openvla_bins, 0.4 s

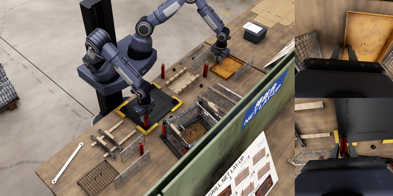R -11 106 1701, 4 67 75, 70 -55 46, 30. L 467 -240 2080, 4 67 74, 70 51 -50, 26. Base. Camera 1430, -4 -66 -75

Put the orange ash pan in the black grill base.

128 128 128 128 128 128 83 128 128 128 128 128 128 0 128 128 128
